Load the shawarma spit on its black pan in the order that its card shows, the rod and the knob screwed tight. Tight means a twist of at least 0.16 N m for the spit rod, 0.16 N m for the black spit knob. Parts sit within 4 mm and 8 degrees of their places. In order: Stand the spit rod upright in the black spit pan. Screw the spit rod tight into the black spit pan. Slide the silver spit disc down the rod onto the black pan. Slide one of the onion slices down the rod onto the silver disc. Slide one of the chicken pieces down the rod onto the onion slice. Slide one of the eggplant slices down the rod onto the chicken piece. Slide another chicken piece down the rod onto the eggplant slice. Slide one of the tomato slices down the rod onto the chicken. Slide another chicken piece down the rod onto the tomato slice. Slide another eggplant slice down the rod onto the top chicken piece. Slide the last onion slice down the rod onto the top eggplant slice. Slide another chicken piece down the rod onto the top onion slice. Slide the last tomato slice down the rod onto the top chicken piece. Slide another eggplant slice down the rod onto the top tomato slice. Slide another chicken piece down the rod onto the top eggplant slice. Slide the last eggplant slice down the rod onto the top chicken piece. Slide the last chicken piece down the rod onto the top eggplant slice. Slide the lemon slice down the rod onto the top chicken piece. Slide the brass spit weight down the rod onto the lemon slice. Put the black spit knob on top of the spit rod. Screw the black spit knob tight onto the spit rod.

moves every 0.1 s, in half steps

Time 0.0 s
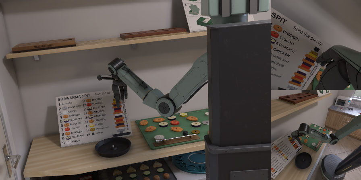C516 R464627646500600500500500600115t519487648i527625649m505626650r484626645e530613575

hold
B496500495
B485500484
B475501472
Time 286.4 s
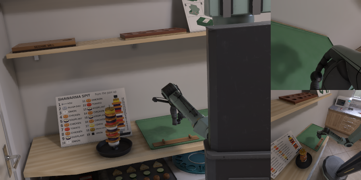C516 R544661631500600501547499588012t522534629i524577631m508553580r486549572e580639538

R436452485498464501500m500500497r500501497
R436454485498464501500
R436452485499464503500m500501497r500501497
R436452485499464503500
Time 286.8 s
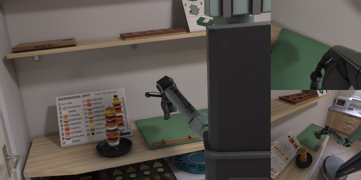C516 R530650627500600500521500598012t522534629i524577631m508553576r486550568e576638541

R436452485500464500500
R436452485500464500500r500502499
R436452485498464501500
R436452485499464503500
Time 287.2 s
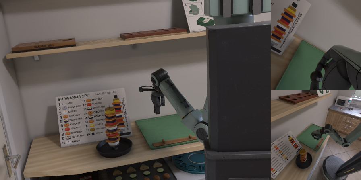C516 R515639624501600500493500600012t522534629i524577631m508554576r486552567e570636546

R436452487499464503500
R438452486498464501500
R437452485500466500500
R436452485501464502500
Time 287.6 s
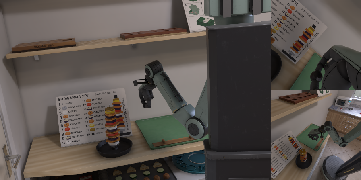C516 R501629621501600501466500594012t522534629i524577631m508554576r486552567e561633552

R436452485499464503500
R437454485498464501500
R436460485498464501500
R433466484498466501500
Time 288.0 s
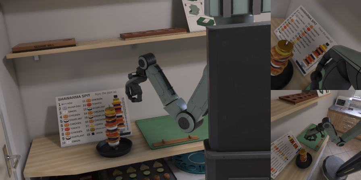C516 R486619617501600500441500581012t522534629i524577631m508554576r486552567e551627558

R430472483501466502500
R430478483501464502500
R428486482499464503500
R428494482499464503500
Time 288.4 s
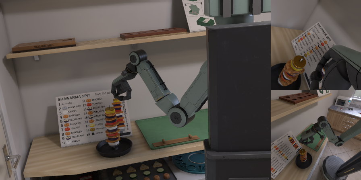C516 R470615613501600500421500562012t522534629i524577631m508554576r486552567e543621562

R425502481499466503500
R427506480499468503500
R445506486501474502500
R464506491501484502500
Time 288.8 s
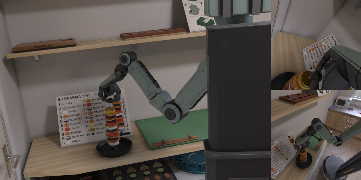C516 R456616609501600500410501543012t522534629i524577631m508554576r486552567e537617564

R483504496499492503500
hold
hold
hold
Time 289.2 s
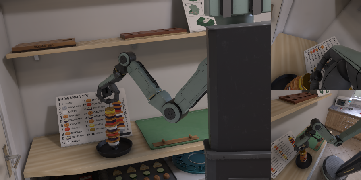C516 R455616609500600500409500541012t522534629i524577631m508554576r486552567e536616564

R499506498
R499514498
R502516499
R502512499
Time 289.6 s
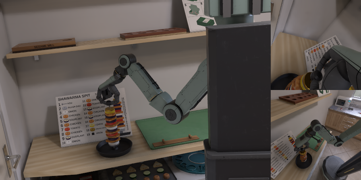C516 R455619609500600500409500541012t522534628i524577631m508554576r486552567e537618563

R500512500
R500516500
R500516500
R501516502
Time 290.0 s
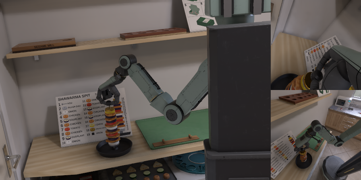C516 R455619609499600500409499541012t522535628i524577630m508554576r486552567e538618563

hold
hold
R500510500
R501504502
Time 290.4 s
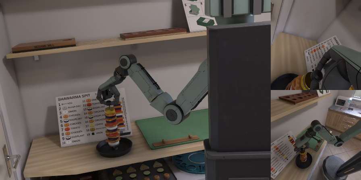C516 R455619609499600500409499541012t522534628i524577630m508554576r486552567e538618563

R501500502
R501496502
R503496501
R503498501
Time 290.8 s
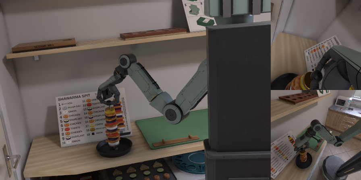C516 R455619609500600500409500541012t522534628i524577631m508554576r486552567e537618563

R503502501
R500506500
R500510500
R500510500
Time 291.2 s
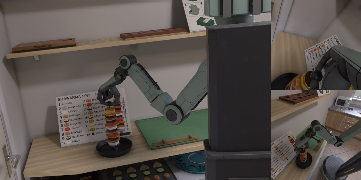C516 R455620609500600500409500541012t522534628i524577631m508554576r486552567e538618563

R500508500
R500506500
hold
hold
R500502500500512500500t502509497i501489496
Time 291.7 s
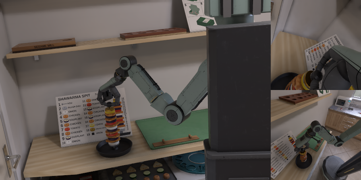C516 R455621609499600500409500541012t522534628i524577631m508554576r486552567e538619563

R500502500500528500500
R500502500499552498500
R499502498499574498500
R501502497502584499500
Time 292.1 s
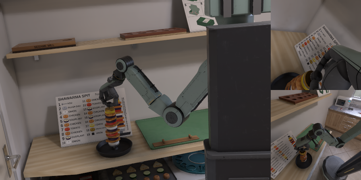C516 R455621609500600499425500566012t523534629i523577631m508554576r486552567e536619558

R501502497502586499500
R501502497501588497500
R499502498501584497500t501507497i501492497
R499502498501558497500t500502499i500497499
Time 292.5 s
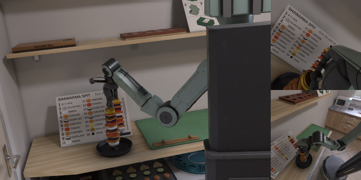C516 R456621609499600500489500599012t523534629i523577631m508554576r486552567e527615552

R500502500501526497500t500499500i500501500
R500502500501494497500
R499502503500464496500t500499500i500501500
R499502503500440496500t500498500
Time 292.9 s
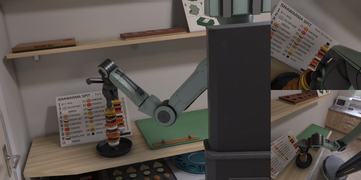C516 R455621609501600500487500599014t523533629i523579631m508554576r486552567e527615552

R499502503502422495500t500496501i500502500
R499500503502416495500t499494501i499506499m500499504r500498504
R501498502503416497500t499496500m500499507r500497507
R501498502503414497500t500499500i500503500m500501508r500497508
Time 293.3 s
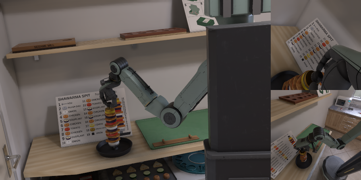C516 R455621609505600504432500573022t522527629i523584630m508553579r487550571e534619556

R498500501505414496500t500502499m500500507r500498507
R498498501506416500500i500499500m500500506r500499505
R498498501504416500500m500499505r500500504
R498498501504416500500
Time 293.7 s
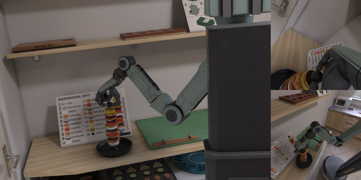C516 R455621609502599512401500516020t522529629i523584630m508553588r487548578e538618563

R500498500504416500500
R500500500503416503500m500500501
R500498500503418503500t500501500i500498500
R500498500503432503500t500504500i501495500
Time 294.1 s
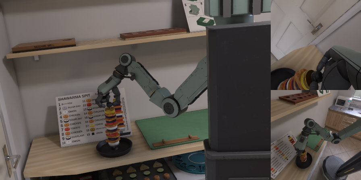C516 R454621609493599515411500454019t522530628i523583630m508553589r486548579e536612572

R500498500501450502500t500504500
R500498500500474500500t500504500i501495500
Rt499498500i500495500
Ri499500500
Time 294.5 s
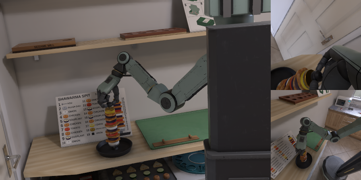C516 R454621609489598513424500435014t523532629i523578631m508553590r486548579e534608576

Rt499502499i500497499m500500499r500500499
Rt501508497i501494497m500499496r500500496
R501500502500512500500t501511497i502491496
R501500502500526500500t500507498i501493497m500500496r500500496
